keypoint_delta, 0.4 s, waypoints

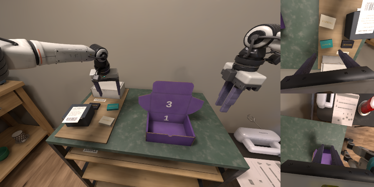R 344 295 333, 0 100 0, -12 0 -99, 30. L -183 361 525, -3 97 26, -99 0 -11, 97. Base. Camera 1375, 0 57 82, 100 0 0

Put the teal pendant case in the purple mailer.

R500499500 L499602499500500500500500500 B500500500
